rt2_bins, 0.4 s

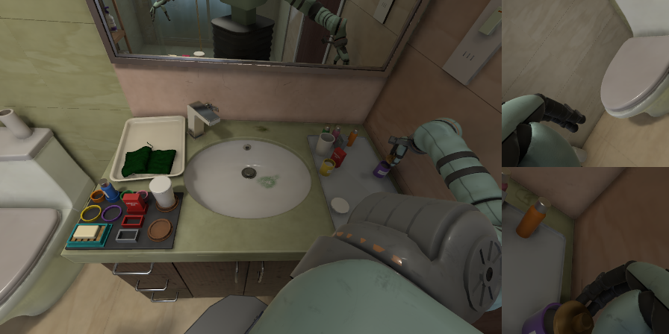R 77 -778 103, 0 1 -100, 29 -96 -1, 38, tips 13 12 104, 18 63 105, 3 63 105. L 399 326 138, 0 0 -100, -87 -50 0, 81, tips 13 10 103, 18 -89 104, 3 -90 105. Base. Head -46 45. Camera 95 -61 600, 42 -51 -75, -72 -69 7

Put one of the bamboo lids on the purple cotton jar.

0 133 118 112 128 127 138 180 128 128 128 128 128 128 128 128 128 128 128 128 128 128 128 0 128 128 128 128 128 128 128 128 128 128 128 128 128 128
